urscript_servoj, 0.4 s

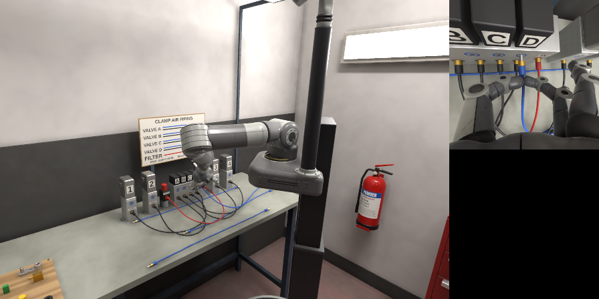R joints -51 85 -62 128 112 39 23, 509 -196 101, 26 -49 -83, -60 -76 26, 0, tips 0 -14 159, 30 94 176, 0 8 164, -30 94 176. Torso joints 988. Base. Camera -36 1106 720, 29 -92 -27, -95 -30 2
servoj([-0.8870, 1.4890, -1.0760, 2.2299, 1.9526, 0.6743, 0.4073])
rq_move(255)
set_thumb([0.000, -0.014, 0.159])
set_index([0.030, 0.094, 0.176])
set_middle([0.000, 0.008, 0.164])
set_ring([-0.030, 0.094, 0.176])
set_torso([0.988])
set_base([0.000, 0.000, 0.0000])

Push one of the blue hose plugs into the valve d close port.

servoj([-0.8445, 1.4903, -1.0844, 2.1876, 1.9279, 0.6695, 0.4132])
set_thumb([0.000, 0.003, 0.149])
set_index([0.030, 0.094, 0.177])
set_middle([0.000, -0.020, 0.142])
set_base([0.000, 0.000, 0.0003])
